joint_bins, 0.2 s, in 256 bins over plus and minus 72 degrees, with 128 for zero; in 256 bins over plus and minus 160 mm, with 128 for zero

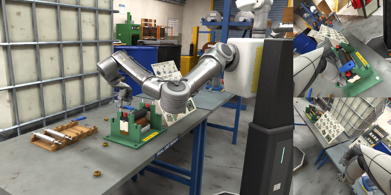R joints 81 123 -73 127 136 -58 -40, 407 -448 351, 0 0 -100, 57 82 0, 34, tips 14 26 134, 25 76 136, 7 76 136, -11 76 131. L joints -41 59 57 111 110 -97 -64, 228 635 178, -1 1 -100, -54 84 2, 7, tips 17 -35 122, 18 -67 122, 7 -49 68, -11 -47 60. Torso joints 718. Base. Camera -851 1033 539, 87 -41 -26, -42 -91 2

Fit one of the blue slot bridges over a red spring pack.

128 128 128 128 128 128 128 83 128 128 128 128 128 128 128 128 128 128 128 128 128 127 128 129 127 129 128 0 128 128 128 128 128 128 128 128 128 128 128 128 128 128 128 128
